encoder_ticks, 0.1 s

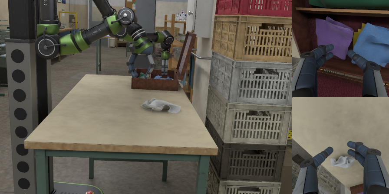R joints -4 -7 125 -15 -82 -159, 460 -220 1055, 0 0 -100, -94 34 0, 36, tips 0 -27 145, 12 26 147, -12 26 147. L joints 34 28 61 -25 -74 -118, 536 554 934, 1 -20 -98, -4 98 -20, 34, tips 0 26 146, 12 -24 147, -12 -25 147. Torso joints 784. Base. Camera 593 -1505 1286, -8 97 -25, 99 9 5
2000,1972,3473,1874,1120,245,36,0,-27,145,12,26,147,-12,26,147,2436,2362,2747,1764,1202,706,34,0,26,146,12,-24,147,-12,-25,147,784,0,0,2048

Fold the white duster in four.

2000,1971,3473,1874,1121,244,36,0,-27,145,12,25,147,-12,25,147,2406,2300,2891,1724,1162,676,35,0,27,146,12,-26,147,-12,-26,147,784,0,0,2048
